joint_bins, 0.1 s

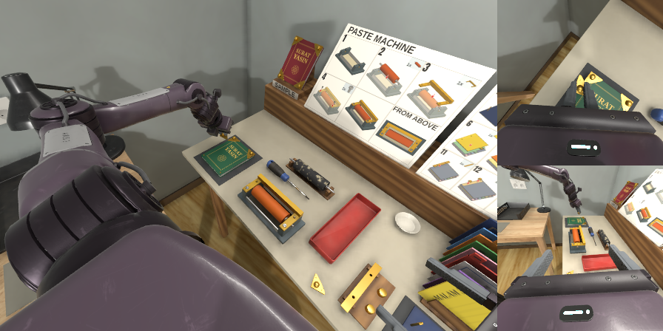R joints 29 93 -55 143 -9 17 -127, 344 -71 264, 25 91 -33, 97 -21 15, 110. L joints 12 78 -23 81 -47 -19 -78, 513 596 78, 45 23 -86, 44 -90 -1, 13. Torso joints 764. Base. Camera 109 56 661, 46 45 -76, 70 -71 0

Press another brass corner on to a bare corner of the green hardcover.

128 128 128 128 128 128 128 255 107 157 114 141 160 148 141 0 128 128 128 128
